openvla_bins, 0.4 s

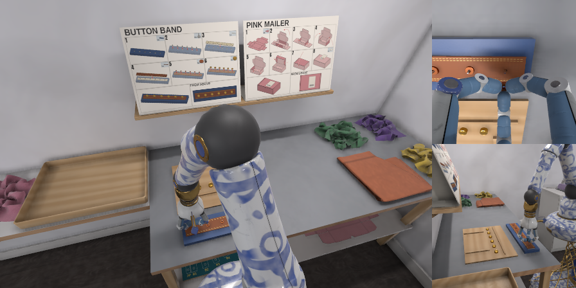R -85 288 756, 0 75 66, -96 -18 20, 7, tips 0 -12 133, 10 5 133, -10 6 133. Base. Head -15 41. Camera 768, 0 -75 -66

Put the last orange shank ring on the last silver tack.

130 132 123 128 128 128 0 128 128 128 128 128 128 128 128 128 128 128 128 128 128
